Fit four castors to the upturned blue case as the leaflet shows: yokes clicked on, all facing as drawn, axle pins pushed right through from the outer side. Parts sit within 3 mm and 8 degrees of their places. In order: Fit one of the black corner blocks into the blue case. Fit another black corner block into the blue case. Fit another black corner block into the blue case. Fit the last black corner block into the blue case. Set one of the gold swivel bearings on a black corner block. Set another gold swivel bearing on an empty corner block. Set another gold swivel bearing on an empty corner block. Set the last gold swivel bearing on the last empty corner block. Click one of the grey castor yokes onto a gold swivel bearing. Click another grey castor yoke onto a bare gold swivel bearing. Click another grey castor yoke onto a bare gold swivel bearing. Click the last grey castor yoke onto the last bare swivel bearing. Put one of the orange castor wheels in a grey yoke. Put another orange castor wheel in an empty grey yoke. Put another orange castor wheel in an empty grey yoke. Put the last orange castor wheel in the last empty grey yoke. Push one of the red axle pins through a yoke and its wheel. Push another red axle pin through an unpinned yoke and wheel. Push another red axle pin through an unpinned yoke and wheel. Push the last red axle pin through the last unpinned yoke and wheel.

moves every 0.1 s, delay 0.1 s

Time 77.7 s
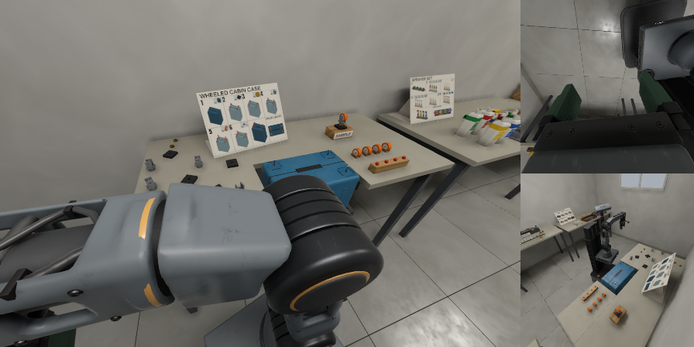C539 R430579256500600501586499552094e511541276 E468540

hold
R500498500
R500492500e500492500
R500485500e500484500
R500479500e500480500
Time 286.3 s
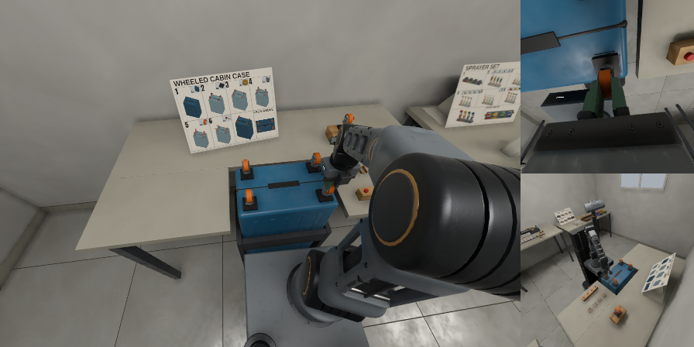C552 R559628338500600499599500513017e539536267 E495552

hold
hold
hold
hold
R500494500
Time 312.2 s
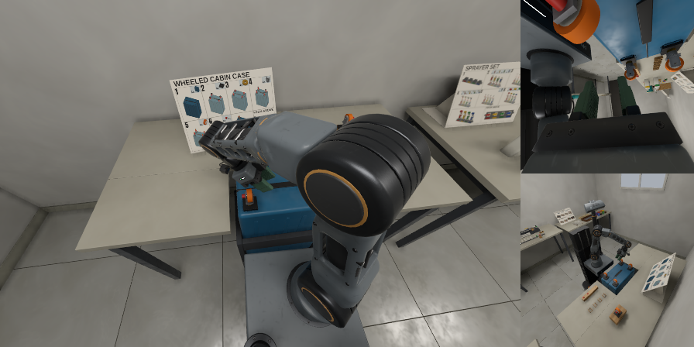C552 R511614331562577485523500597034e528538280 E495552

R551501507506516515500
R551501507507517515500
R552501508508517514500
R552501508509516513500
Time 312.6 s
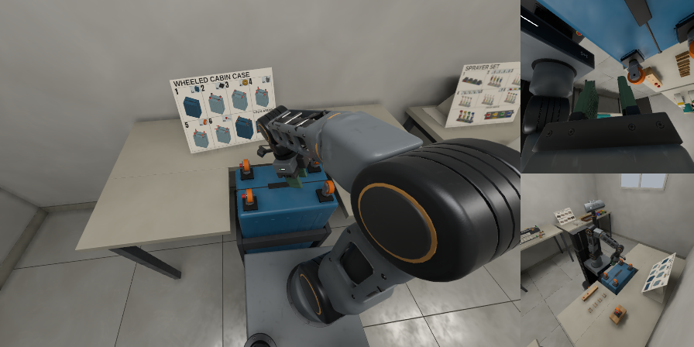C552 R534615333537591479547501588034e538536270 E495552

R552501508510516513500
R552500509511517512500
R553500510512517511500
R553501510513517511500
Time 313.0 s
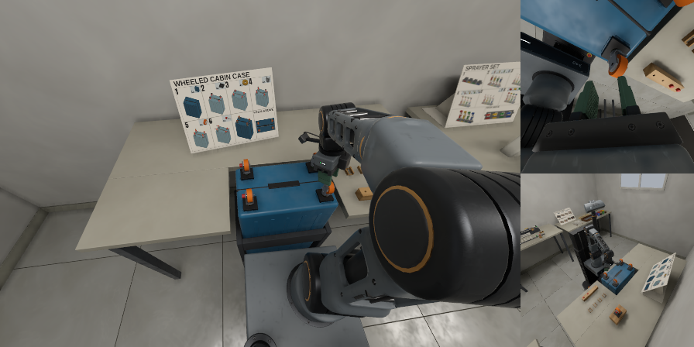C552 R556616337513598487568501573034e539536265 E495552

R554500509513517510500
R554500510514516509500
R554500511514516508500
R555501510514517507500
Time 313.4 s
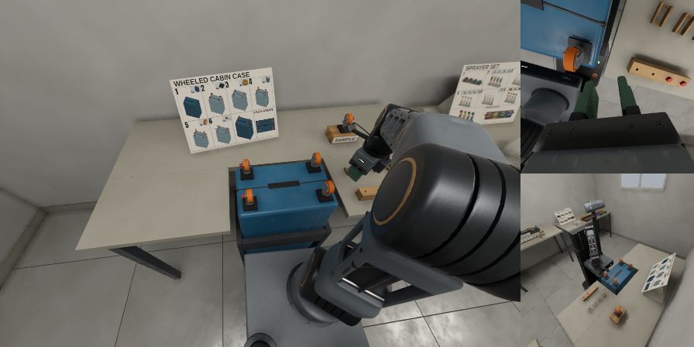C552 R579616340495600506584501554034e541536270 E495552

R556503510515517506500
R555506510516517505500
R553512510516516504500
R550520509514515503500
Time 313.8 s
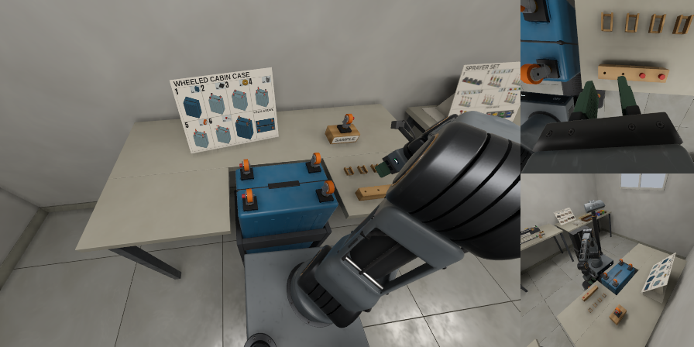C552 R603617345490595531595501530034e550538277 E495552

R539529507511512502500
R526535505508508501500
R514529503504504500500
R505520501501502500500
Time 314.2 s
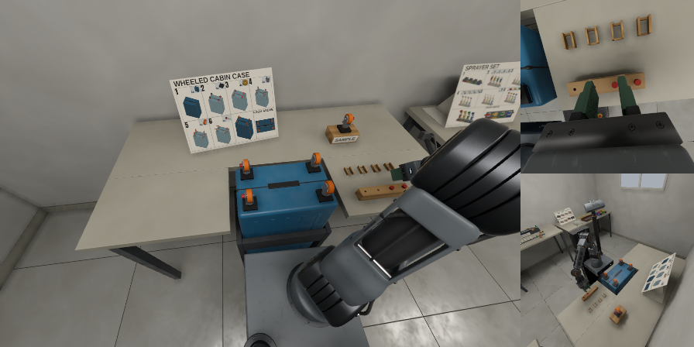C552 R620628348493587548599501513034e563542283 E495552

R500510500
R500504500
hold
hold
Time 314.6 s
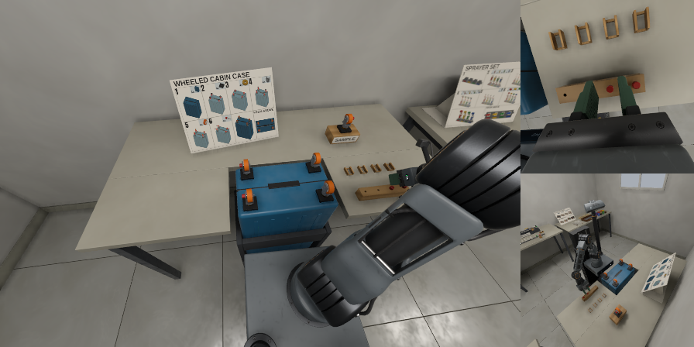C552 R622633348494587549599501511034e566543284 E495552

hold
R500504501
R500508502
R500514502501500499500
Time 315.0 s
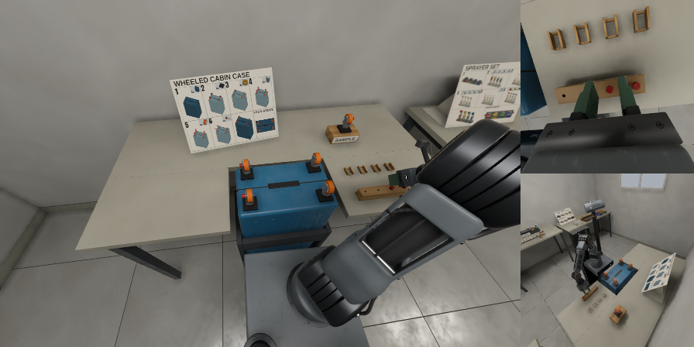C552 R622635348494587549599501512034e566544285 E495552

R500518501501500499466
R500516500500500500500
R500511500
hold
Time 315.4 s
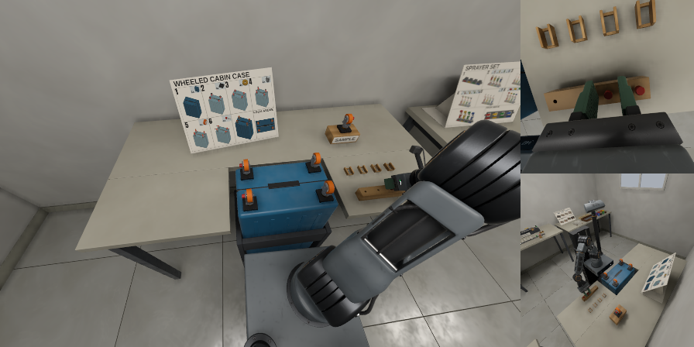C552 R622642348494586550599500512032e570546287 E495552

hold
hold
hold
hold
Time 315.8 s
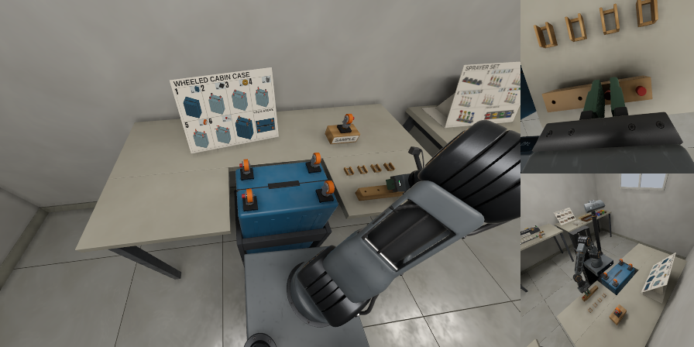C552 R622642348494587550599500512013e570546287 E495552

hold
R500494500
R500486500
R500478500
R499476501499501500500
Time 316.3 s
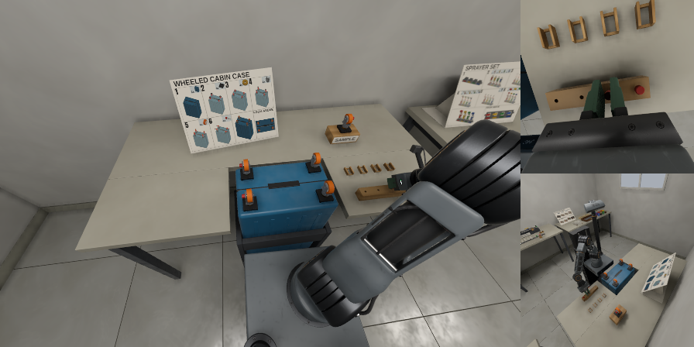C552 R622639348494586550599500512013e568545286 E495552

R496480503495505500500
R493487505490509500500
R488493507486514500500
R485496508483517501500
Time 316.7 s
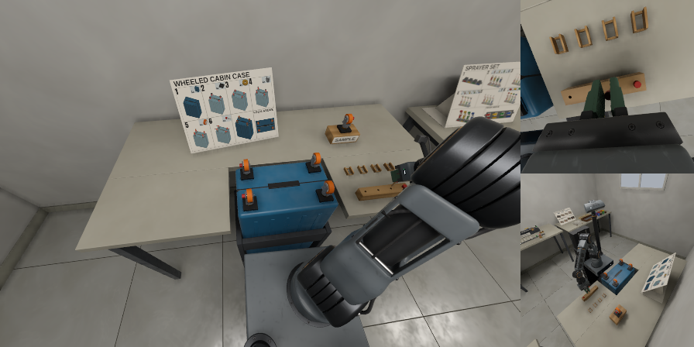C552 R620631349498590543600501504013e563542285 E495552

R484498509482518502500
R484500509481519504500
R483501508481519505500
R483501508482519506500
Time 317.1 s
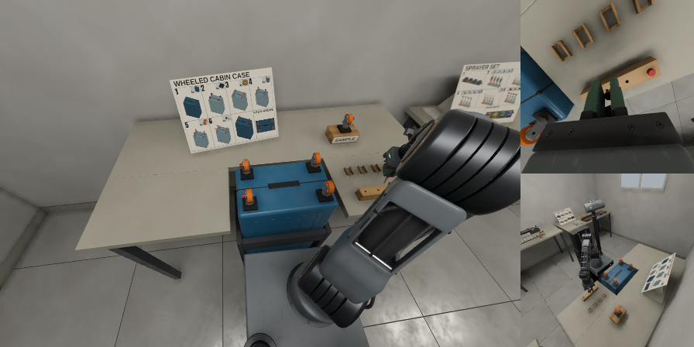C552 R613629353503599516597501477013e560543289 E495552

R482500509483519507500
R481500509483519509500
R481500509484519510500
R481500509484519511500
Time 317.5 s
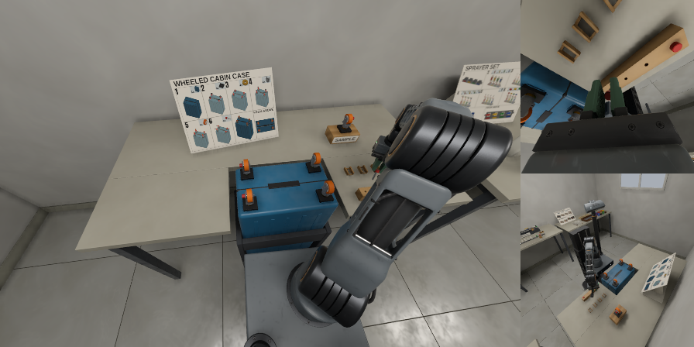C552 R605629357494599489586500450013e563547299 E495552

R480500509485519513500
R480500510486519514500
R481499511488519514500
R480499511489519515500
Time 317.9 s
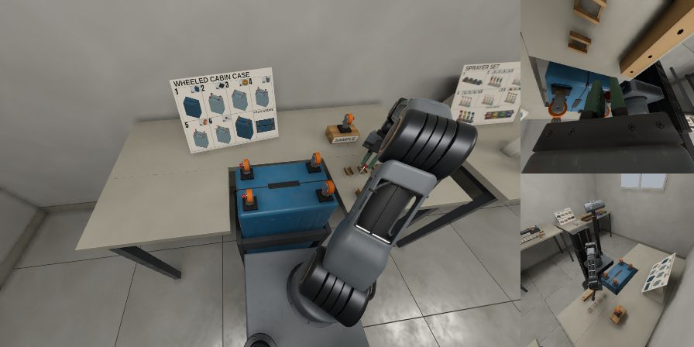C552 R597629361470591472568500427013e567555309 E495552

R480500511490519516500
R480500512491519517500
R480501513492519518500
R481502513493519518500
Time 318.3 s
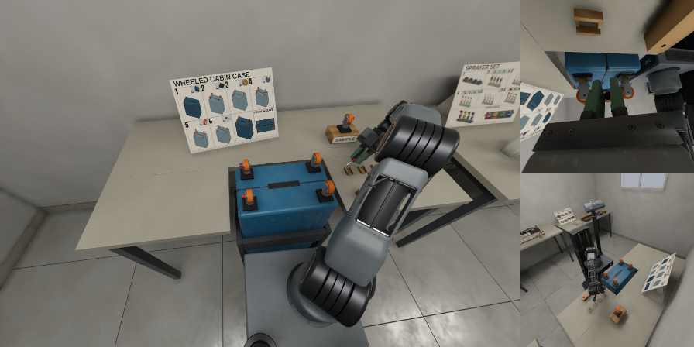C552 R588629366442576472544500410013e572562315 E495552

R481504513495518518500
R483506513497517517500
R488508509498512512500
R494509505499507506500
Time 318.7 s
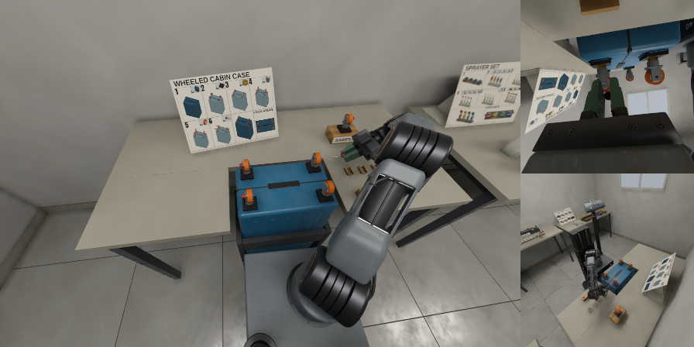C552 R580630372418555485518500402013e576568318 E495552

R498505502500503502500
hold
R500501500
hold
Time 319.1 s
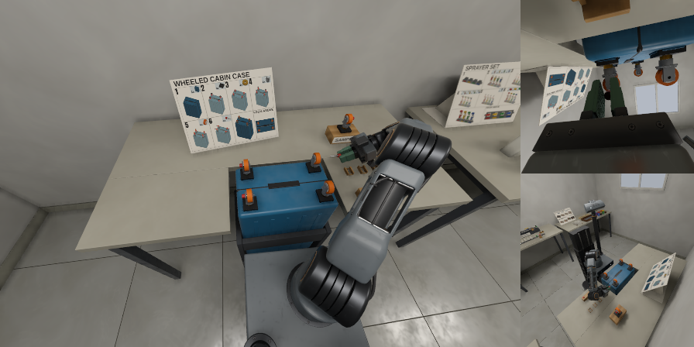C552 R578633374414550490512500401013e576569318 E495552

hold
hold
R496500500
R493500499
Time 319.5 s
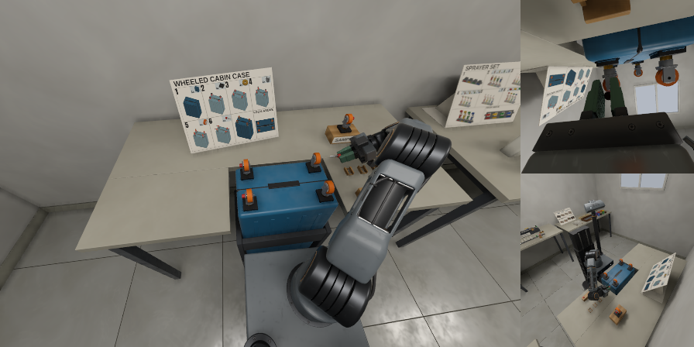C552 R578633374414550490512500401013e576569318 E495552

R489499499
R486499499500500501500
R486500499500499501500
R488500498
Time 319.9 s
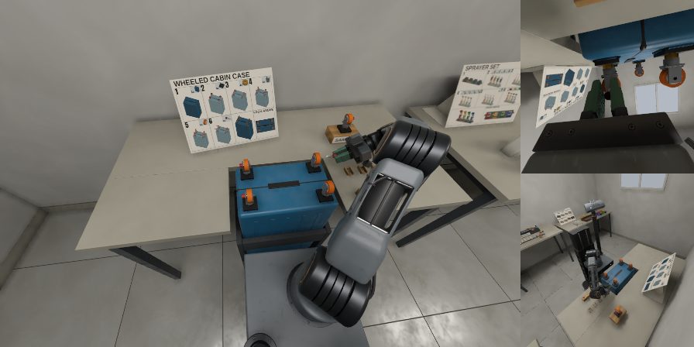C552 R572633373414550490512500401013e574567318 E495552

R491501499
R493502499
R495502499
R496501499
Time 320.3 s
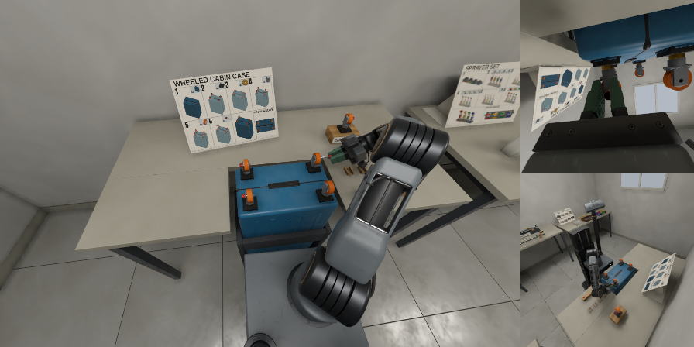C552 R569633373414550489513500401013e572565318 E495552

R496500500
R496500500
R496500500
R497500500
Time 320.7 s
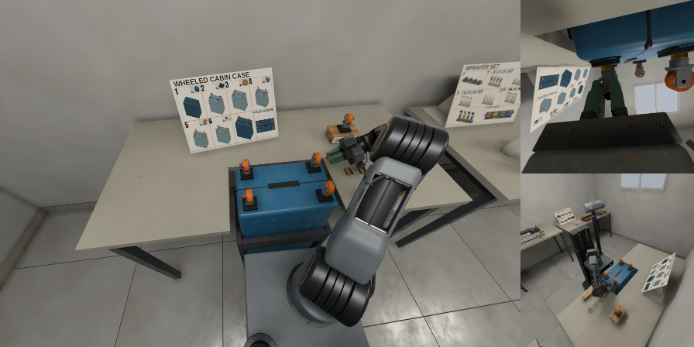C552 R567633373414549489513500401013e571565317 E495552

hold
R499500500
hold
hold
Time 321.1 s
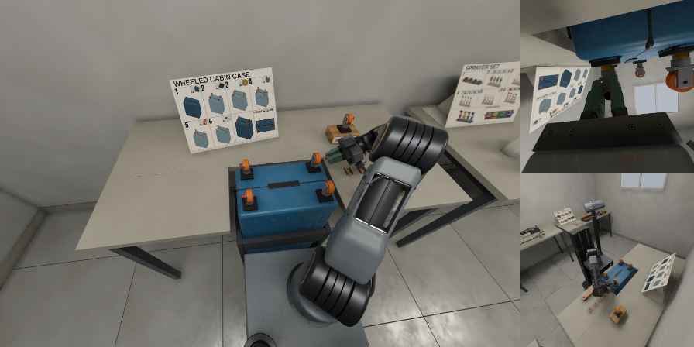C552 R566633373414549489513500401013e571564317 E495552

R497499499
R493499499
R490500499
R489500499
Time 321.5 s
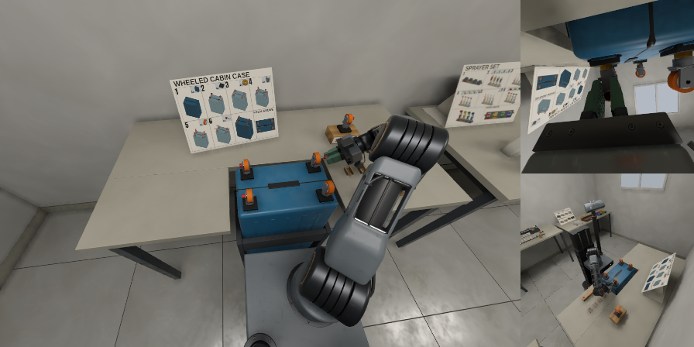C552 R564633372414550489513500401013e570563317 E495552

R490500499
R492500499
R496500499
hold
